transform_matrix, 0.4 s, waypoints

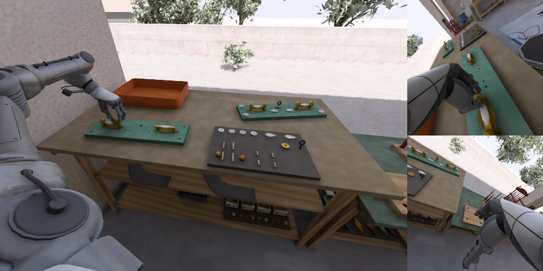R 501 -450 255, 0 0 -100, 100 0 0, 104, tips 9 -10 133, 25 112 135, 7 113 135, -11 113 131. L 484 714 67, -1 0 -100, -47 88 1, 16, tips 16 -33 135, 26 -66 136, 7 -66 135, -11 -47 60. Base. Head 29 39. Camera 128 44 483, 68 38 -63, 49 -87 0
right matrix: 0.000 1.000 -0.002 0.501 1.000 0.000 0.001 -0.450 0.001 -0.002 -1.000 0.255; gripper: 0.104; thumb: 0.009 -0.010 0.133; index: 0.025 0.112 0.135; middle: 0.007 0.113 0.135; ring: -0.011 0.113 0.131
left matrix: -0.882 -0.472 -0.008 0.484 -0.472 0.882 0.002 0.714 0.006 0.006 -1.000 0.067; gripper: 0.016; thumb: 0.016 -0.033 0.135; index: 0.026 -0.066 0.136; middle: 0.007 -0.066 0.135; ring: -0.011 -0.047 0.060
base: 0.000 0.000 0.000
head: 0.513 0.674

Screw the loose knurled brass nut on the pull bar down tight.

right matrix: 0.001 1.000 -0.002 0.501 1.000 -0.001 0.001 -0.450 0.001 -0.002 -1.000 0.255
left matrix: -0.293 -0.956 0.002 0.483 -0.956 0.293 0.002 0.714 -0.003 -0.001 -1.000 0.067; gripper: 0.023; thumb: 0.016 -0.030 0.134; index: 0.025 -0.070 0.136; middle: 0.007 -0.070 0.135; ring: -0.011 -0.045 0.065
head: 0.511 0.675
